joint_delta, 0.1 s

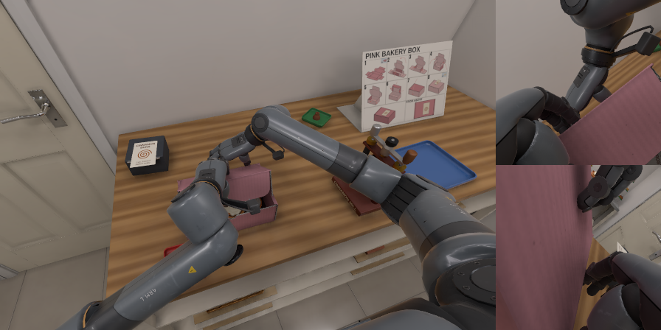R joints 38 44 -37 93 85 -62 -54, 606 -110 924, 17 9 -98, 7 99 11, 94, tips 17 -9 123, 29 102 125, 6 102 125, -17 102 121. L joints 25 20 -59 122 -13 -82 63, 482 -66 1005, 28 -16 -95, -94 16 -30, 65, tips 17 -5 123, 27 -87 124, 6 -86 124, -16 -87 121. Torso joints 712. Base. Head -17 47. Camera 126 -23 1466, 65 -19 -73, -29 -96 0

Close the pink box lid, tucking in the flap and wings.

R500500500500500500500499t501501499i500500500m500500500r500500500 L478510483490473527516487t499498500i500502500m500500500r500500500 B500500500 E500500
